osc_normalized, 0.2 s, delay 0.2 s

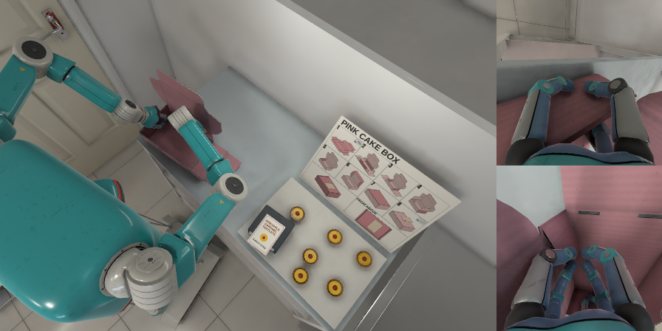R 499 11 911, 27 11 -96, -64 76 -9, 15, tips 0 -14 123, 13 0 123, 0 15 123, -13 0 123. L 496 193 882, 52 -6 -85, 67 65 36, 10, tips 0 18 120, 18 0 122, 0 -6 122, -6 0 121. Base. Camera 115 -464 1886, 36 22 -91, 53 -85 0

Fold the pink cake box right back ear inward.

[-0.002, -0.006, 0.011, 0.000, 0.000, 0.000, 0.78, 0.000, 0.000, 0.000, 0.000, 0.000, 0.000, 0.000, 0.000, 0.000, 0.000, 0.000, 0.000, 0.000, 0.000, 0.000, 0.000, 0.000, 0.000, 1.00, 0.000, 0.000, 0.000, 0.000, 0.000, 0.000, 0.000, 0.000, 0.000, 0.000, 0.000, 0.000, 0.000, 0.000, 0.000]
